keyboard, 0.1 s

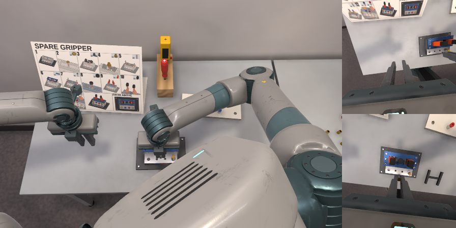R -29 935 302, 1 100 0, 100 -1 2, 11. L -271 844 315, 0 100 0, 100 0 2, 23. Base. Camera 1053, 1 90 44, 100 -1 0

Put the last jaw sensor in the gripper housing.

R> a10 f9 w1 x4
